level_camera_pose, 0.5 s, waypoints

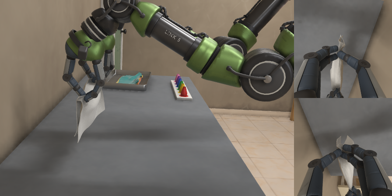R -148 201 887, -12 99 0, 99 11 -7, 0, tips 0 -11 143, 12 7 142, -12 -1 145. L -154 200 695, -13 99 1, -99 -13 -3, 0, tips 0 -5 140, 12 -20 145, -12 -19 145. Base. Camera 397, 1 28 96, 100 -5 0
R463550472488599500599511493000t500500500i500500500m500500500 L462550424487599501401487497000t500500500i500500500m500500500 B500500500

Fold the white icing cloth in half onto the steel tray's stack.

R458550472487599500599513492000t500523488i500491496m500479488 L457550424486599501401486497000t500483487i500518493m500518493
